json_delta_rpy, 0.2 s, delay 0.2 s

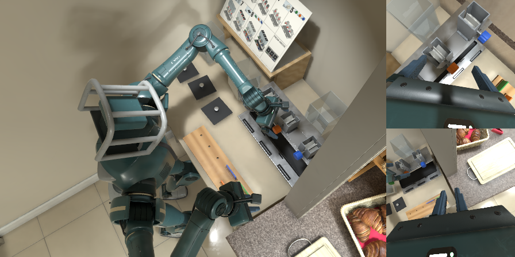R 420 -216 443, 56 14 -82, 25 -97 1, 20. L 569 143 235, 54 -10 -84, -43 -88 -18, 110. Base. Camera 342 -406 1392, -9 42 -90, 99 -1 -11

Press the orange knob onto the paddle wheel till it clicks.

{"left": {"position": {"x": 5.5, "y": 3.7, "z": 3.9}, "rotation": {"roll": -1.3, "pitch": 2.3, "yaw": -7.7}}}
